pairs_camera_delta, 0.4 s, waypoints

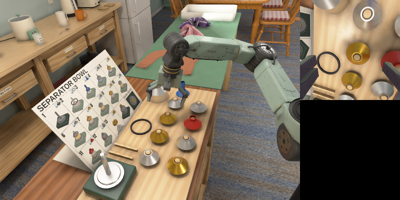R 62 7 867, -9 76 64, 97 20 -10, 120. Base. Camera 648, -9 -79 -61

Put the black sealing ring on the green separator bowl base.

position x=-66 y=+27 z=-11 rotation rx=-0.1 ry=-15.4 rz=-20.3
